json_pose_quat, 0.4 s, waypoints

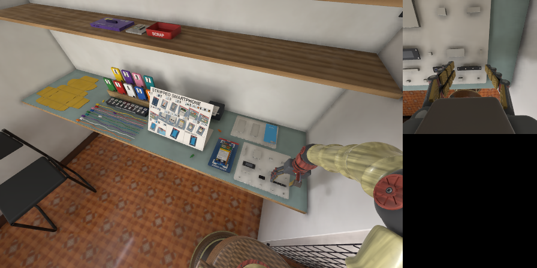R 500 13 847, 1 0 -100, 15 -99 0, 82. Camera 40 230 1614, 52 32 -79, 52 -86 0
{"arm": {"position": [0.500, 0.013, 0.847], "rotation": [0.001, -0.997, -0.076, -0.004], "gripper": 0.082}}

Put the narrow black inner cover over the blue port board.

{"arm": {"position": [0.499, 0.015, 0.833]}}
